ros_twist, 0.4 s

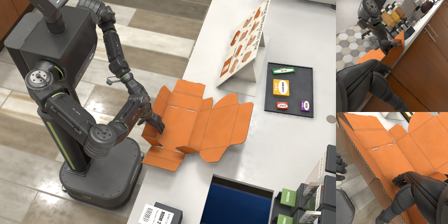R 402 -49 929, -32 -9 -94, 90 26 -34, 81, tips 13 -11 103, 18 89 104, 3 89 106, -11 90 102, -24 88 86. L 302 74 901, 36 -23 -90, -76 49 -43, 81, tips 13 11 103, 18 -89 104, 3 -90 105, -11 -90 102, -24 -88 86. Base. Camera 789 -849 2323, -20 53 -83, 95 30 -3

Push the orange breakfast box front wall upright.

right_twist: {linear: {x: 0.034, y: 0.000, z: -0.022}, angular: {x: 0.00, y: 0.00, z: -0.04}}
right_gripper: {position: 0.081}
right_thumb: {thumb_x: 0.000, thumb_y: 0.000, thumb_z: 0.000}
right_index: {index_x: 0.000, index_y: 0.000, index_z: 0.000}
right_middle: {middle_x: 0.000, middle_y: 0.000, middle_z: 0.000}
right_ring: {ring_x: 0.000, ring_y: 0.000, ring_z: 0.000}
right_little: {little_x: 0.000, little_y: 0.000, little_z: 0.000}
left_twist: {linear: {x: 0.002, y: 0.001, z: 0.001}, angular: {x: 0.00, y: 0.00, z: 0.00}}
left_gripper: {position: 0.081}
left_thumb: {thumb_x: 0.000, thumb_y: 0.000, thumb_z: 0.000}
left_index: {index_x: 0.000, index_y: 0.000, index_z: 0.000}
left_middle: {middle_x: 0.000, middle_y: 0.000, middle_z: 0.000}
left_ring: {ring_x: 0.000, ring_y: 0.000, ring_z: 0.000}
left_little: {little_x: 0.000, little_y: 0.000, little_z: 0.000}
cmd_vel: {linear: {x: 0.000, y: 0.000}, angular: {z: 0.000}}
